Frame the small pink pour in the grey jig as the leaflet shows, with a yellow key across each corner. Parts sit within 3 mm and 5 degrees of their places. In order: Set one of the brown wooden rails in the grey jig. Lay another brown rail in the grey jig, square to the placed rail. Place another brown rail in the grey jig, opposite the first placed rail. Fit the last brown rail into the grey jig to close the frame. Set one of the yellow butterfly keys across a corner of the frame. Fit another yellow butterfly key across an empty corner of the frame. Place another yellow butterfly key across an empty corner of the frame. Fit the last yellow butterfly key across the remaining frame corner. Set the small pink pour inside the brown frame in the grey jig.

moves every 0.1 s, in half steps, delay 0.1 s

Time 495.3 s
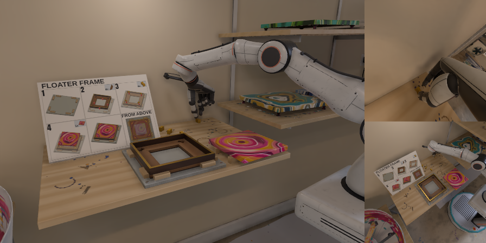C517 R523587563504600504558494581009t521545677i522587678m509562605r483557594l469555585e578513457

R501524504500504500500
R502524502
R502518500
R502506500500500502500
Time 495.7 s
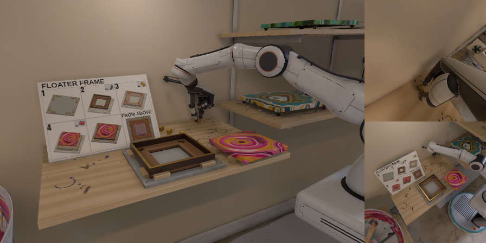C517 R523592563505600503560495580009t522545676i522587678m509562605r483557594l469555585e577516458

R502500498
hold
Rt500505500i501496500r501500500
hold
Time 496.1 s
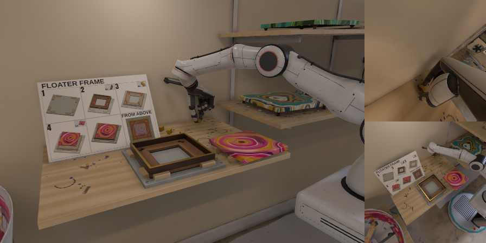C517 R523593563504600503560495580009t522545676i522587678m509562605r483557594l469555585e577516458

Rt500505500i501495500
Rt500504500i500495500
Rt500504500
Rt499504500i500495500r501500500
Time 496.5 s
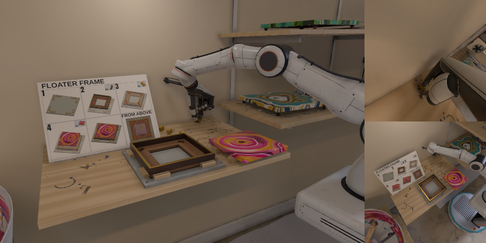C517 R523593563504600503560495580000t522550677i523582678m509562605r484557594l469555585e577516458

Rt499500500i500499500
Rt500505498i501494498m500500499r501500499l501500499
Rt502510496i502490496m500499495r500500496l501501496
Rt502514495i502487495r501500496l502501496
